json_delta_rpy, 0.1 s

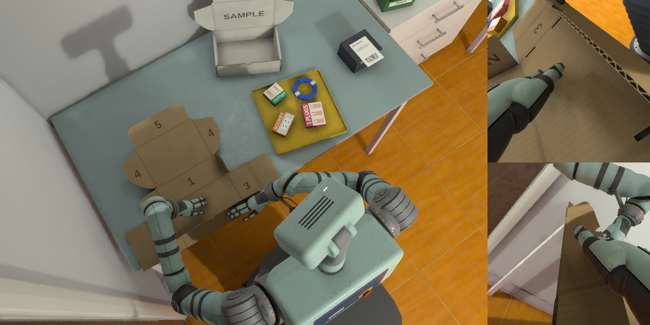R 347 39 803, 7 21 -98, 27 94 22, 24, tips 47 87 62, 22 121 82, 9 127 87. L 462 241 788, 0 18 -98, -8 98 18, 25, tips 46 -87 63, 23 -120 81, 3 -129 86. Base. Camera 46 227 2256, 30 -17 -94, -55 -84 -2

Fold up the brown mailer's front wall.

{"right": {"position": {"x": 5.7, "y": -0.6, "z": -2.5}, "rotation": {"roll": -1.8, "pitch": 0.8, "yaw": 0.1}, "grip": 0.33}, "left": {"grip": 0.12}}
